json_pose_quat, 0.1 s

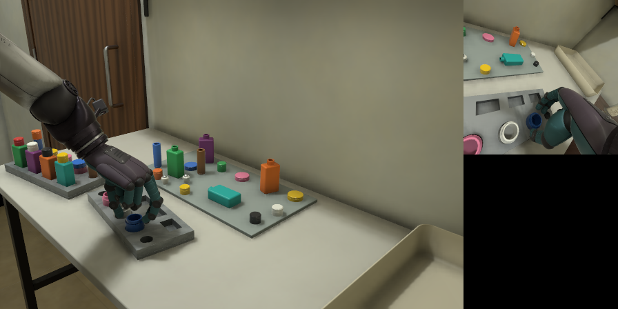R 419 2 50, 2 1 -100, 53 -85 0, 38, tips 15 19 125, 24 72 126, 7 72 125, -10 42 57, -22 41 52. Base. Camera 32 -572 430, 70 61 -37, 66 -75 1
{"arm": {"position": [0.419, 0.002, 0.050], "rotation": [0.003, -0.962, -0.273, -0.010], "gripper": 0.038, "thumb": [0.015, 0.019, 0.125], "index": [0.024, 0.072, 0.126], "middle": [0.007, 0.072, 0.125], "ring": [-0.010, 0.042, 0.057], "little": [-0.022, 0.041, 0.052]}, "base": [0.000, 0.000, 0.000]}

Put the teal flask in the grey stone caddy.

{"arm": {"position": [0.419, 0.003, 0.098], "rotation": [0.000, -0.962, -0.273, -0.001], "gripper": 0.044, "thumb": [0.015, 0.017, 0.125], "index": [0.024, 0.076, 0.126], "middle": [0.007, 0.077, 0.125], "ring": [-0.010, 0.040, 0.064], "little": [-0.021, 0.039, 0.058]}}
